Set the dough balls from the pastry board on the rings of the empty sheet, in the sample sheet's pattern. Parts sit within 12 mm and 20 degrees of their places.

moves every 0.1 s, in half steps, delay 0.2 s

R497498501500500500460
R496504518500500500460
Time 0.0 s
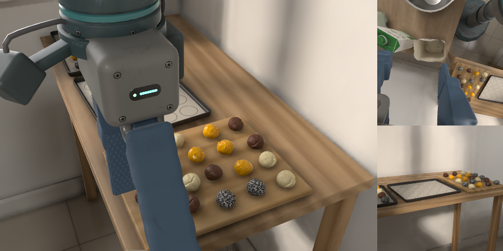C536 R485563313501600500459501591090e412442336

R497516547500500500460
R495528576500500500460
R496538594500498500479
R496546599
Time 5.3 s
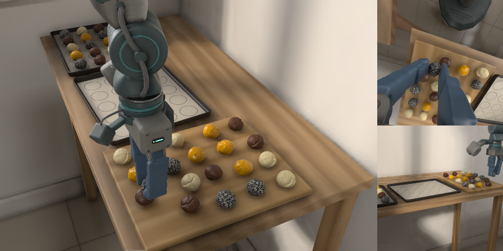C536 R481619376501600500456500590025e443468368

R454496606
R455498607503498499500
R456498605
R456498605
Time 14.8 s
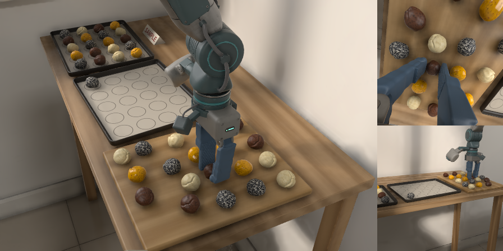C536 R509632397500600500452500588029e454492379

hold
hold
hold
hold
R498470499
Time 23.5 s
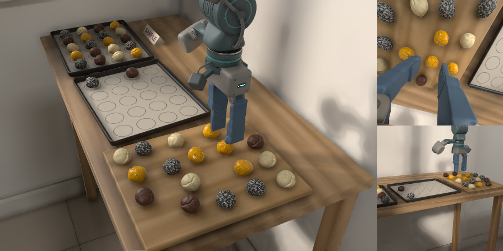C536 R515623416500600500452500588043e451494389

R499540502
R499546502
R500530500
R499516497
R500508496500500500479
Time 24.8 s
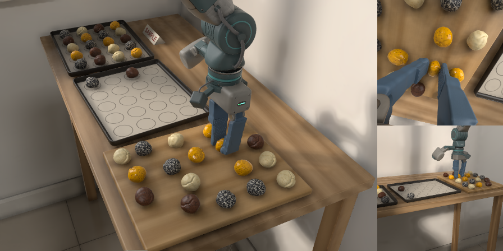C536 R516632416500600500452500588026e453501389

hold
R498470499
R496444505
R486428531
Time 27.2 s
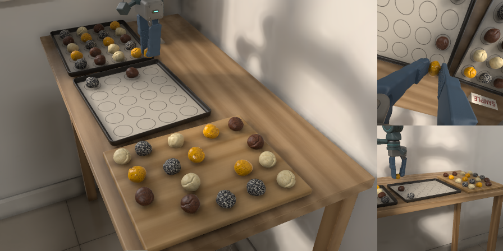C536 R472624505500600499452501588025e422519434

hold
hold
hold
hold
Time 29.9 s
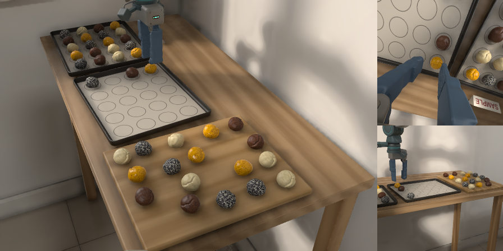C536 R473624503500600500452500588038e422522434

R550482395
R553490394
R553494394
R553494394
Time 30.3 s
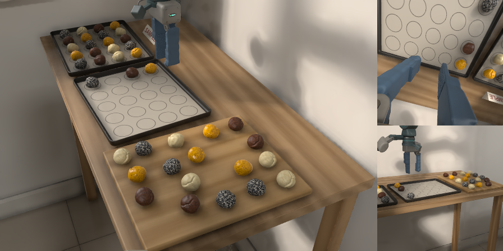C536 R485618485500600500452500588043e429506425

R552496392
R554496392
R553498394
R553498394
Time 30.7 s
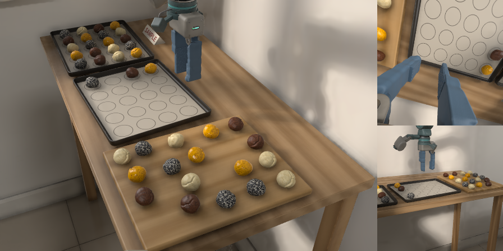C536 R498618465500600500452500588043e437500415

R553496394
R553496394
R553496394
R553498394
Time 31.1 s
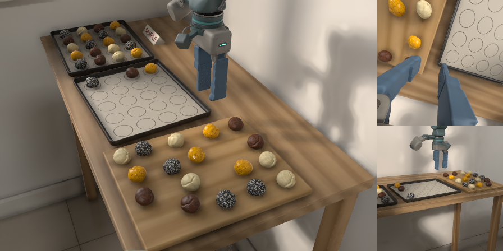C536 R510618444500600500452500588043e444498404

R553498394
R553498394
R555498395
R552500396
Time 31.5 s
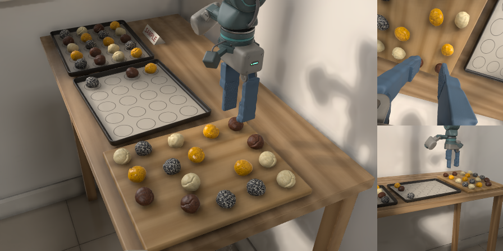C536 R523618424500600500452500588043e451499393

R552502396501500498500
R550506400
R543514412
R534520432
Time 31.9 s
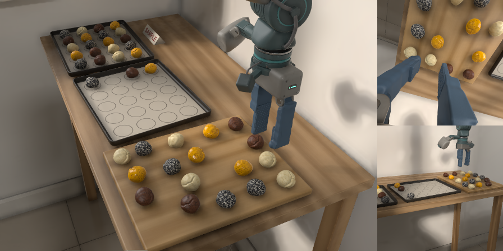C536 R536618404500600500452500588043e457504381

R519518460
R507512484
R498504499
hold
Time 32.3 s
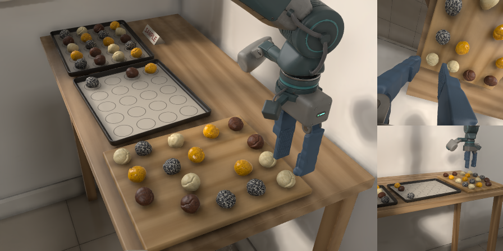C536 R544623393500600500452500588043e461513373

hold
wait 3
R496498505
hold
hold
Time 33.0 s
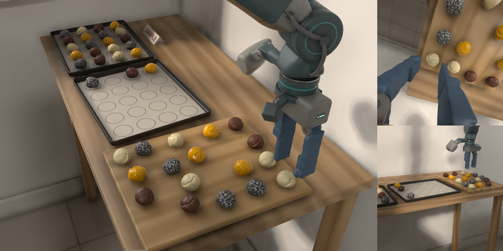C536 R544623393500600500452500588043e461513374

R497496501
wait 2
R493504497
R489512491
R491524492
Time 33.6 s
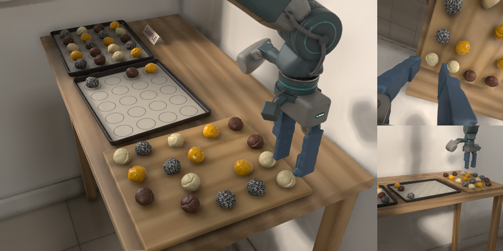C536 R543623393500600500452500588043e461513374

R495530496
R496532498
R498526499
R499516497
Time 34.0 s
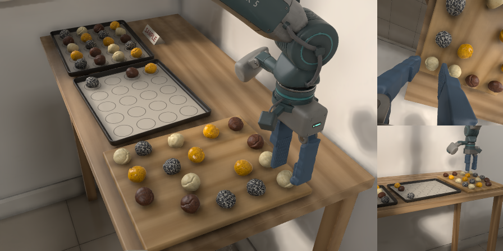C536 R542628392500600500452500588043e462516373

R497508497500500500479
R497502497
hold
R498496499
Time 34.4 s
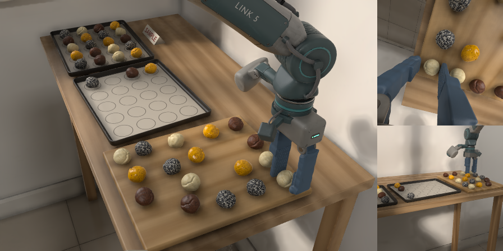C536 R543632391500600500452500588043e462519373

R498496499
hold
hold
hold
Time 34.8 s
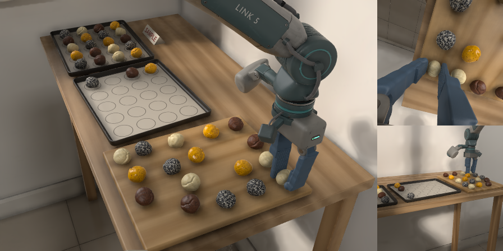C536 R543632391500600500452500588027e462520373

hold
hold
R497470501
R493442506
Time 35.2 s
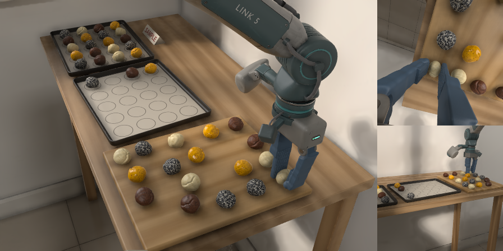C536 R543633391500600500452500588025e462520373

R477426527
R453436553
R435454579
R426472590
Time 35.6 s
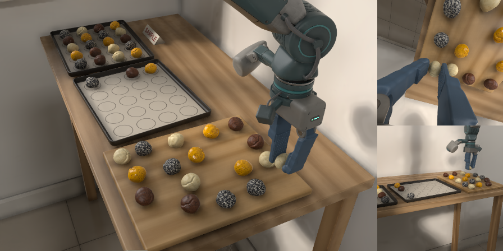C536 R540623394500600500452500588025e461511374

R421488596
R421494596
R419496596
R422496594
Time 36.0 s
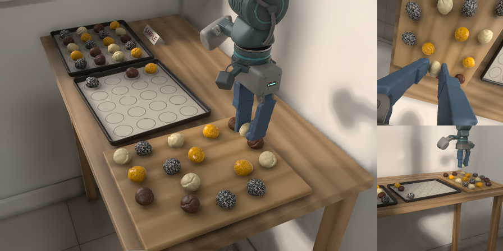C536 R524618411501600500452500588025e454496383

R422496594
R422498594
R421498596
R421498596500500500500
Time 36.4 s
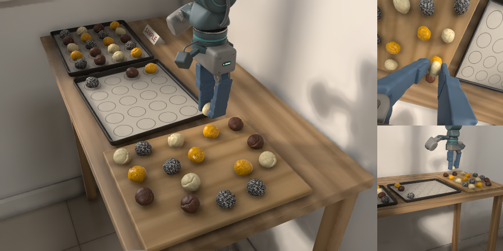C536 R507618429501600500452500588025e446489394

R422496594
R422496593
R422496593
R422498594
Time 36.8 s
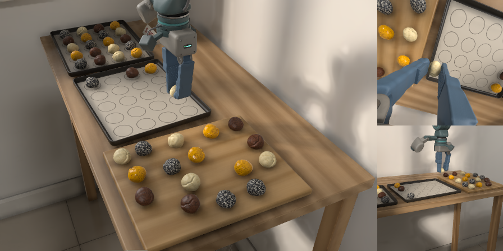C536 R490618447501600499452501588025e437486405

R422498594
R422498593
R422498593
R424498593
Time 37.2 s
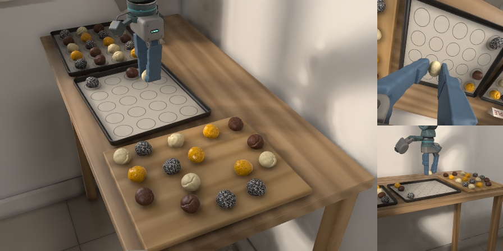C536 R473618465501600499452501588025e428485416

R422506593
R426514590
R437526573
R454532554
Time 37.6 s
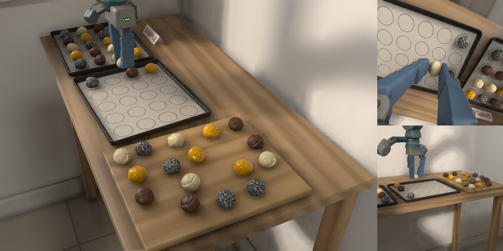C536 R456619483501600499452501588025e418487426

R475528528
R489518510
R498506499
hold
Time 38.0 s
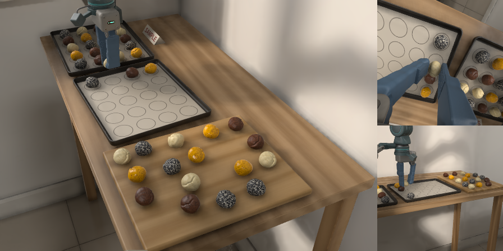C536 R447625492500600500452500588025e412494433

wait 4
R501496494
hold
hold
hold
